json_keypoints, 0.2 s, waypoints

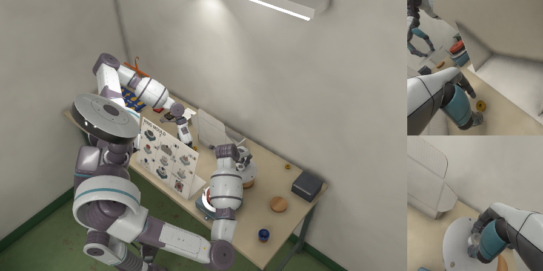R 592 216 983, 1 1 -100, 76 65 1, 32, tips 22 33 153, 31 83 154, 6 89 155. L 316 477 845, 0 0 -100, -42 91 0, 25, tips 21 -26 153, 22 -89 155, 9 -54 93. Base. Camera 388 -939 2440, 2 69 -72, 100 -7 -4
{"right": {"points": [590.7, 214.5, 1102.8, 571.7, 198.8, 982.4, 611.5, 233.0, 983.1], "thumb": [22.1, 32.9, 152.9], "index": [30.8, 82.9, 154.4], "middle": [6.0, 88.5, 154.7]}, "left": {"points": [316.4, 476.7, 965.1, 306.6, 497.1, 845.1, 325.7, 456.2, 845.0], "thumb": [21.1, -26.4, 153.2], "index": [22.1, -89.5, 155.0], "middle": [8.9, -54.3, 93.2]}, "base": [0.0, 0.0, 0.000]}

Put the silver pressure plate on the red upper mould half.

{"right": {"points": [493.7, 131.6, 1106.2, 476.1, 127.1, 986.0, 512.6, 137.8, 986.3], "thumb": [24.5, 59.0, 144.6], "index": [29.8, 65.9, 149.5], "middle": [6.6, 78.7, 151.8]}, "left": {"points": [316.0, 476.2, 965.2, 306.0, 496.9, 845.3, 324.9, 455.8, 845.2], "thumb": [21.2, -26.7, 153.2], "index": [22.0, -88.7, 154.9], "middle": [8.8, -53.8, 93.1]}, "base": [-0.1, 0.1, 0.000]}
